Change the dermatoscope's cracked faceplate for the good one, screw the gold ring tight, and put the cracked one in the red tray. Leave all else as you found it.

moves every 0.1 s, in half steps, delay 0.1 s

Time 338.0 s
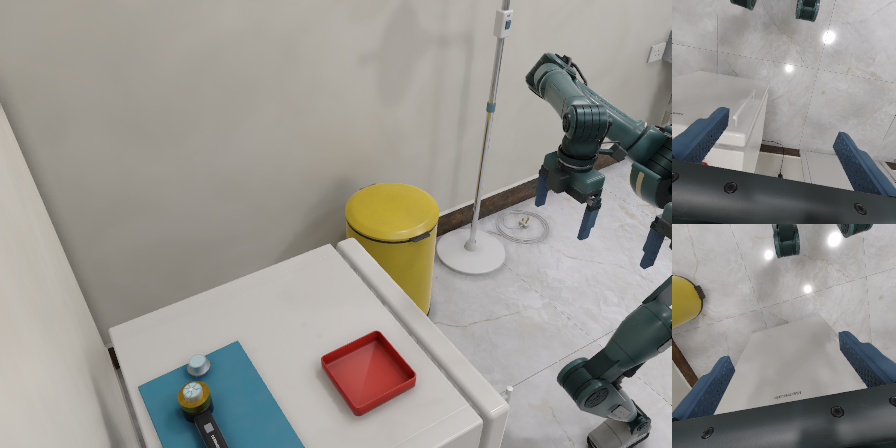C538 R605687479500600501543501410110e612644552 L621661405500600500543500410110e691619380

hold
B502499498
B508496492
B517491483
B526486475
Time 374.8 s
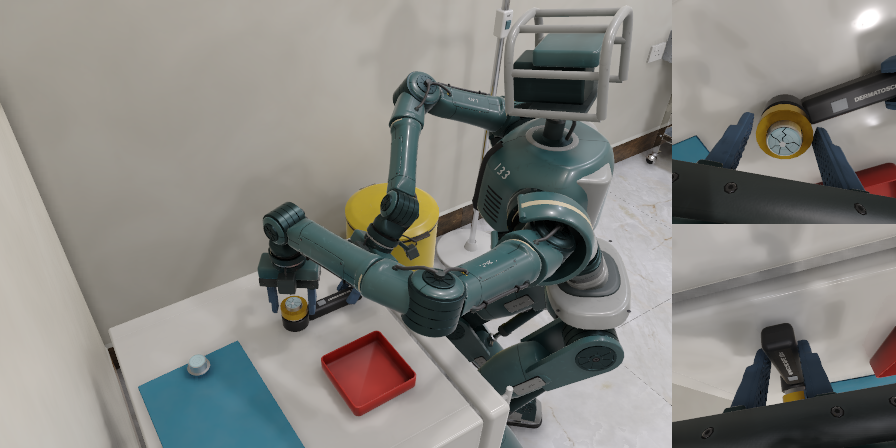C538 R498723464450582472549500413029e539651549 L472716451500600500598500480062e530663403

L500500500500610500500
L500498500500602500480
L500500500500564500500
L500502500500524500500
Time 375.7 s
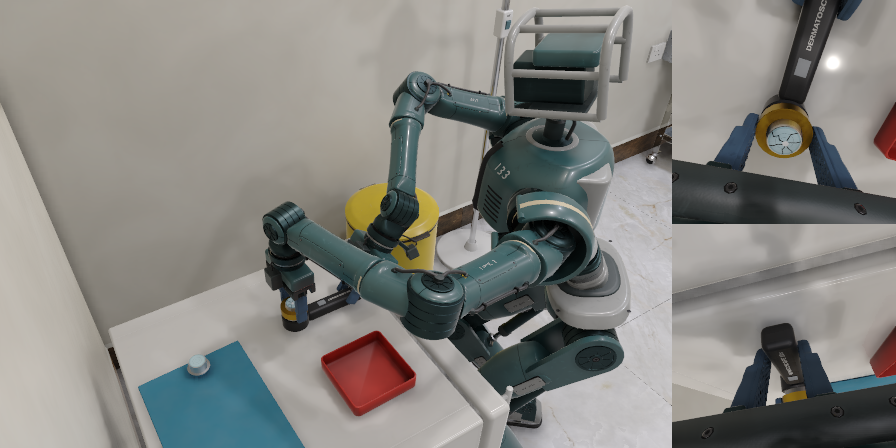C538 R498723464450582472549500413029e539651549 L472716451500600500553500415053e530665403

L500502500500388500500
L500502500500388500500
L500502500501386502500
L498502501499386503500e503490501
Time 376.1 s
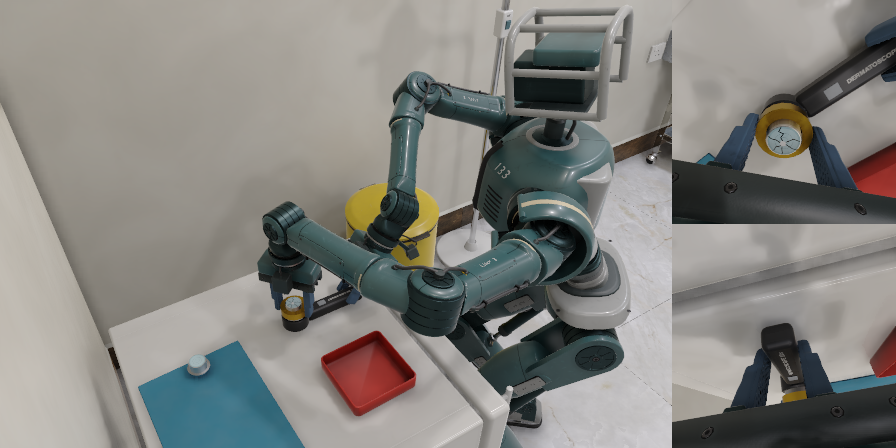C538 R498723464450582472549500413029e539651549 L472716451501600500597500475053e530663404

L498502501500386500500
L498502501500386500500
L500502500501388502500
L500502500499388503500e502486503
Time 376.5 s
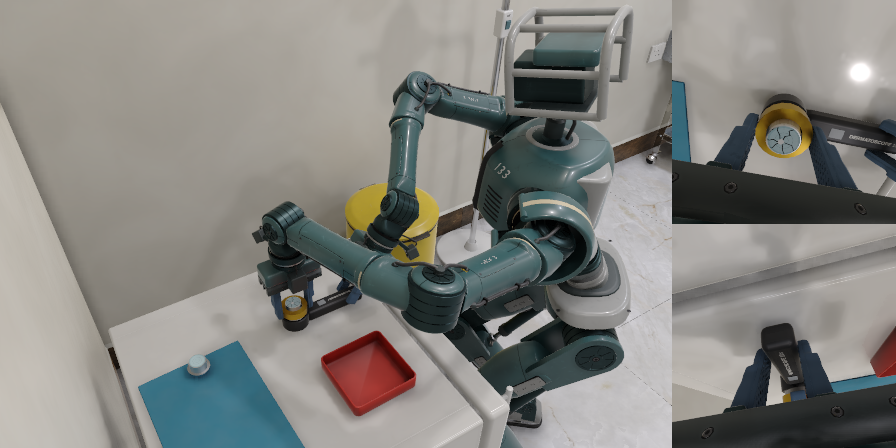C538 R498723464450582472548500412029e539651549 L472716451501600500582499557053e530662404

L499502498500388500500
L497502499500386500500
L497500499500384500500
L500500500498386501500
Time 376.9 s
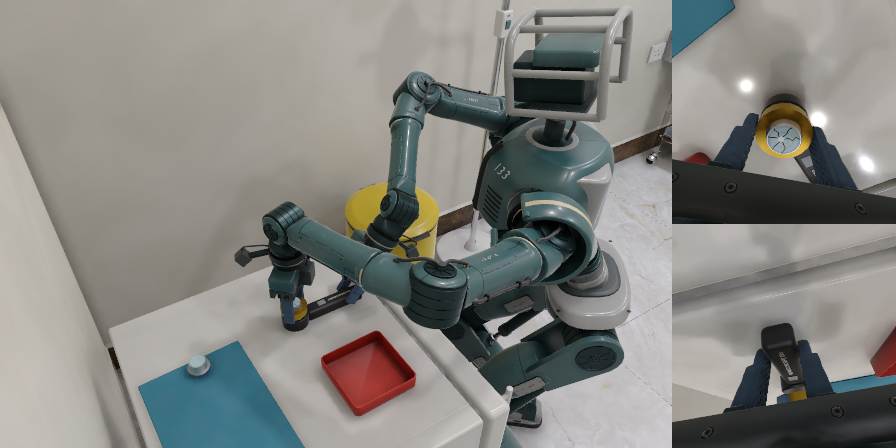C538 R498723464450582472548500413029e539651549 L472716451501600501512499599053e531660404

L500500500498386501500e502488503
L500500500498386501500
L497500499500388500500
L499500498501388502500
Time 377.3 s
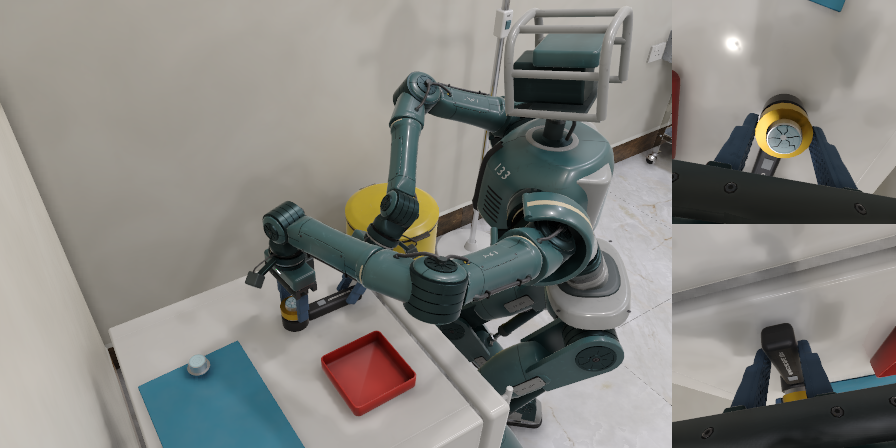C538 R498723464450582472548500413029e539651549 L472716451500600500433500575053e531658405

L499500498501386502500e504486502
L500500500500386500500
L498500501500386500500
L500500500500394500500
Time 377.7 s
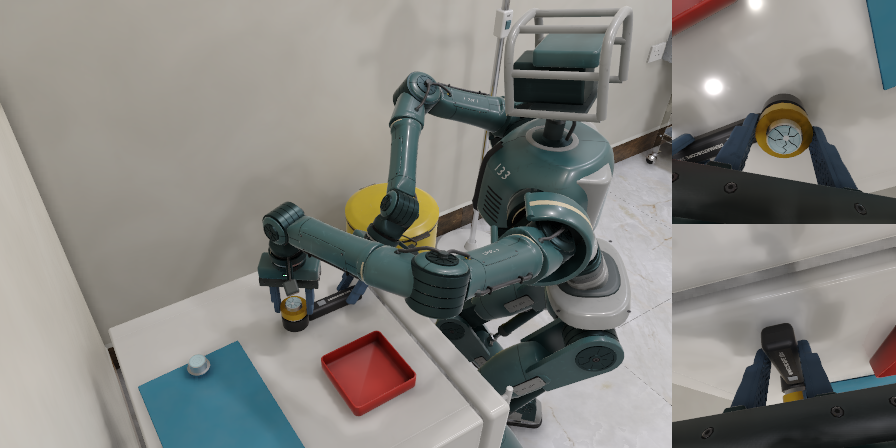C538 R498723464450582472549500413029e539651549 L472716451500600500400500500053e532656405

L500500500500434500500
L500500500500476500500
hold
hold
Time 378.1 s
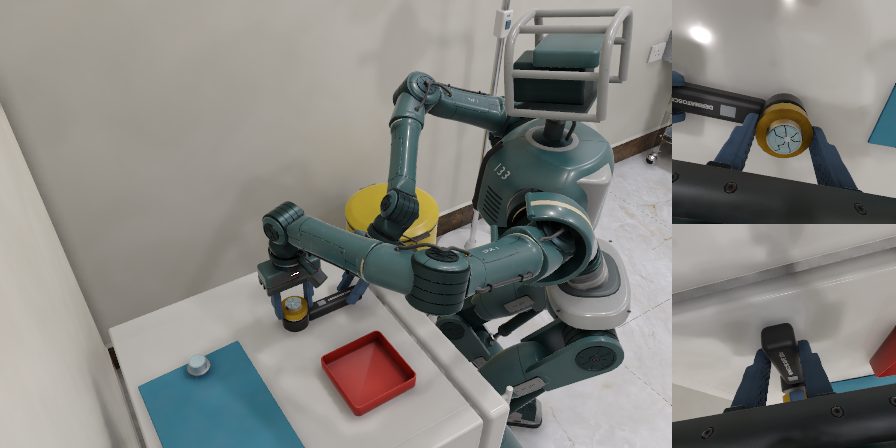C538 R498723464450582472549500413029e539651549 L472716451500600500413500451053e532655406

L500500500500510500510
L500500500500526500509
L500500500500560500500
L500502500500592500500e497504499
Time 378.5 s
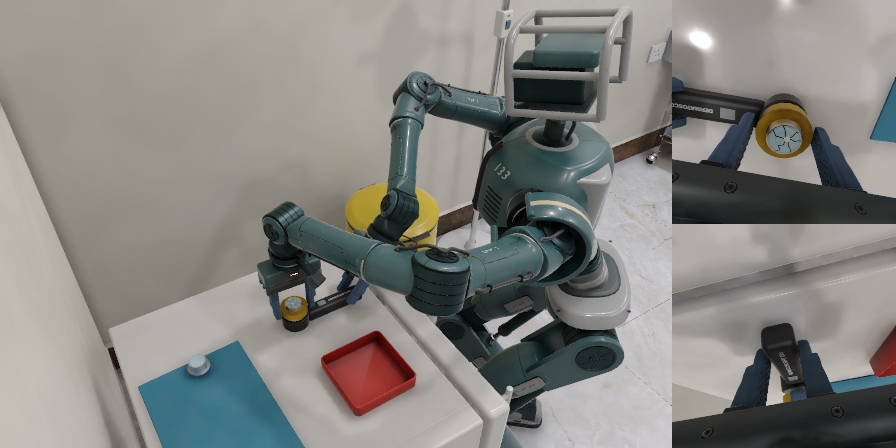C538 R498723464450582472549500413029e539651549 L472716451500600500409500459063e532655405

L500502500500608500500
L500500500498612501500
L500500500498612501500
L500500500500610500500
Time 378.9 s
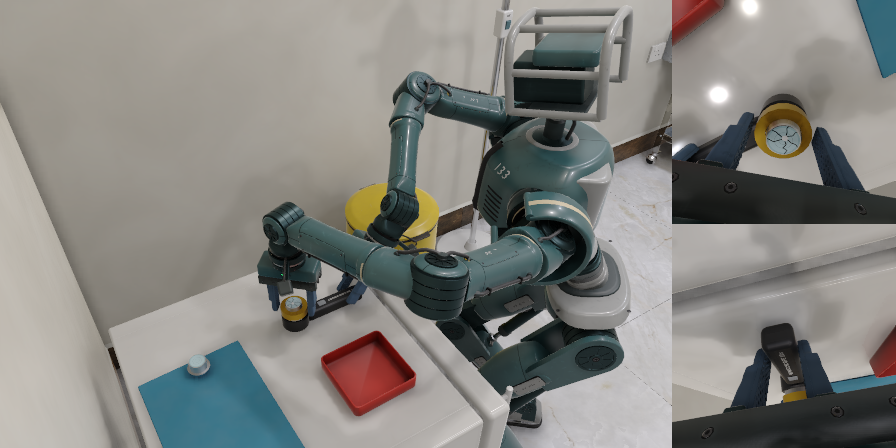C538 R498723464450582472549500413029e539651549 L472716451500600500405500532062e531657405

L500502500499610498500e499508498
L500500500499610498500
L500500500500612500500
L500500500500612500500e501504497
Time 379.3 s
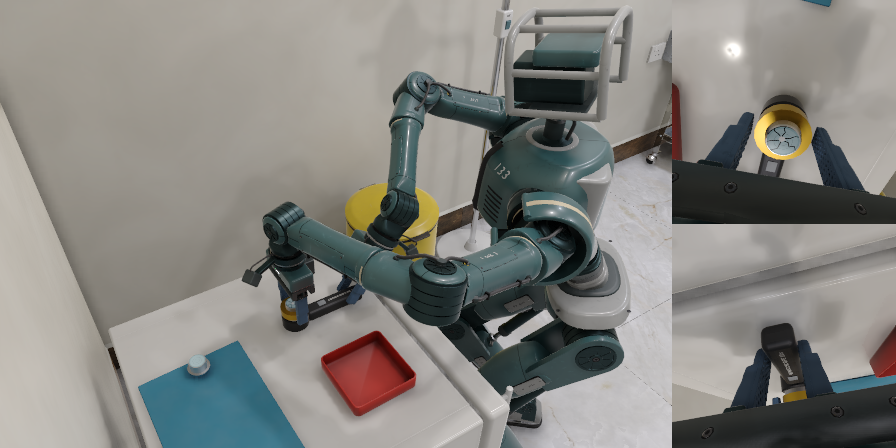C538 R498723464450582472549500413029e539651549 L472716451500600500459500591062e531659405

L500500500500612500500
L498498501500610500500
L499500498500612500500
L500500500499612498500
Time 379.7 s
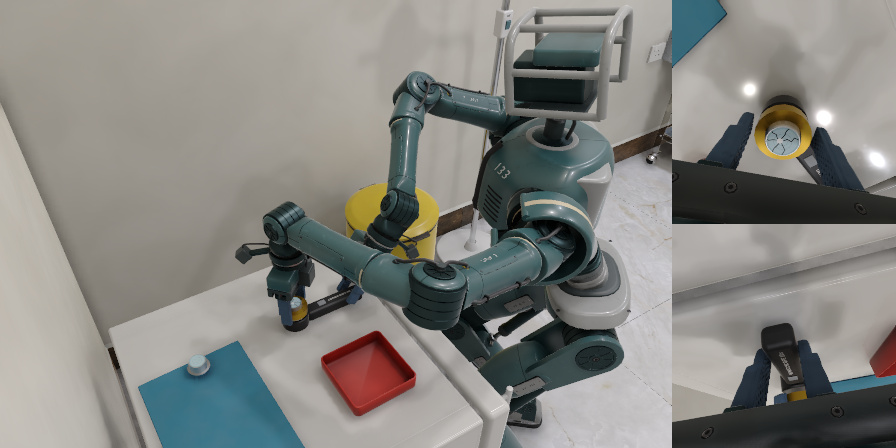C538 R498723464450582472549500413029e539651549 L472716451500600500541500591062e531661404

L500500500499610498500e500502500
L500500500500612500500
L500500500500610500500
L502502499500610500500
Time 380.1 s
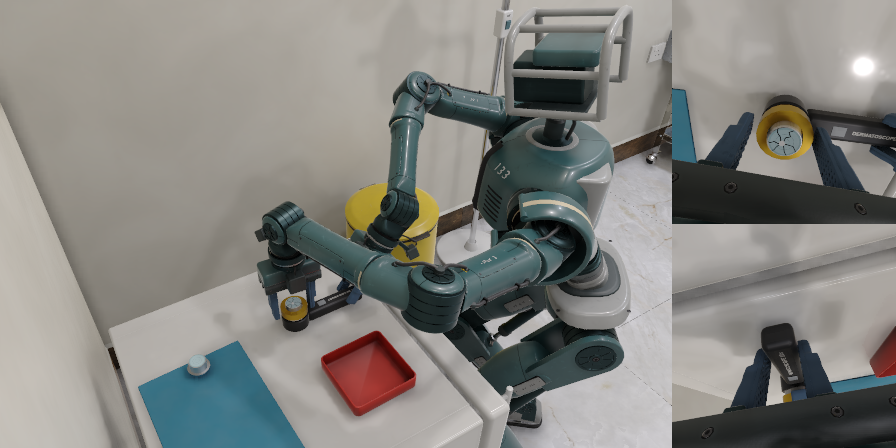C538 R498723464450582472549500413029e539651549 L472716451500600500595500531062e530662404

L500500500500610500500e498502501
L500500500499612498500
L500498500499612498500
L500500500500604500480
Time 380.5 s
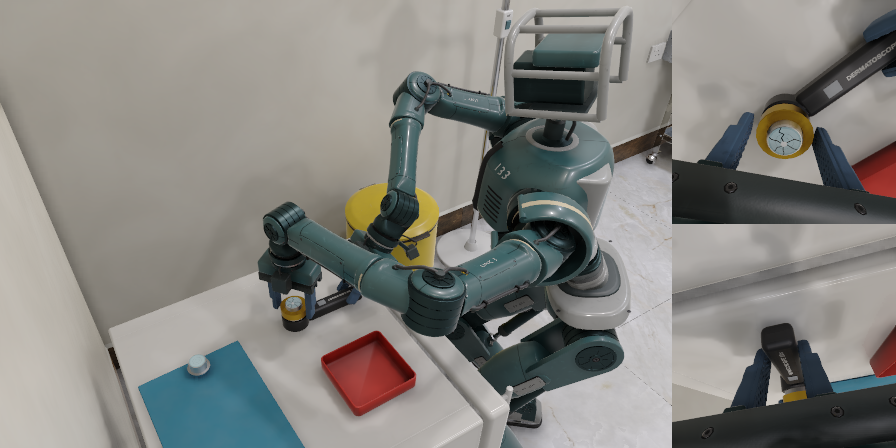C538 R498723464450582472549500413029e539651549 L472716451500600500587500451062e530663404

L500500500500564500500
L500502500500524500500
hold
hold
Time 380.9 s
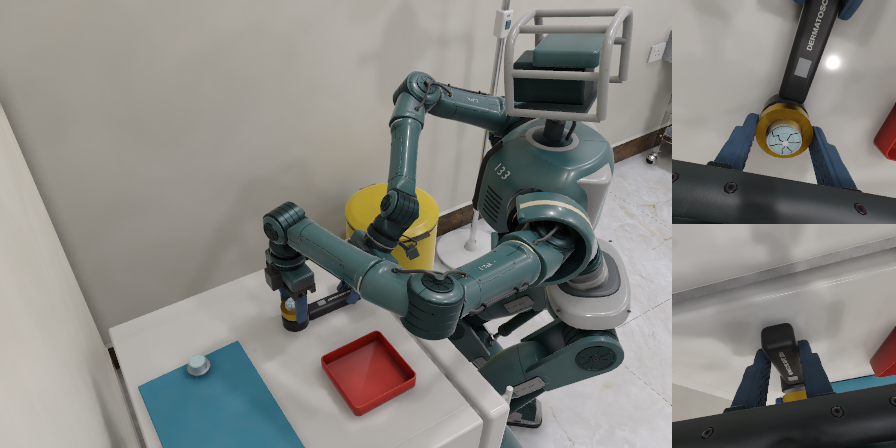C538 R498723464450582472549500413029e539651549 L472716451500600500553500415053e530665403

hold
L500500500500452500500
L500500500500406500500e501490502
L500500500500390500500
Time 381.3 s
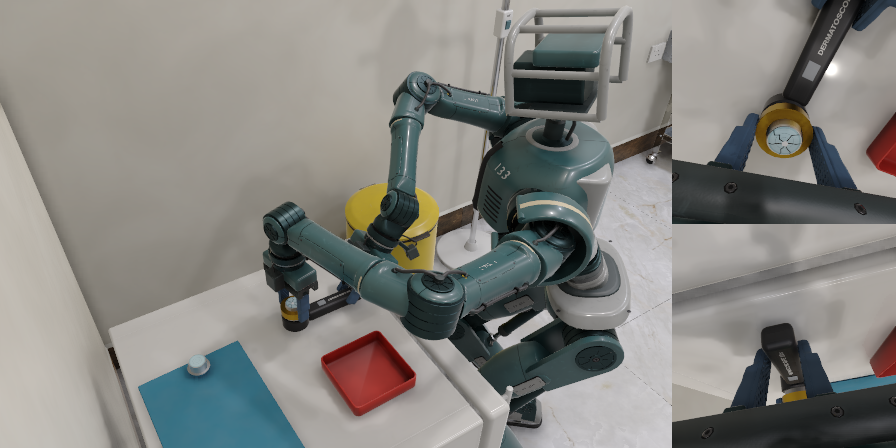C538 R498723464450582472549500413029e539651549 L472716451500600500572500431052e530665403

L500500500500388500500
L500500500501386502500
L500500500501386502500e503490501
L498500501501386502500
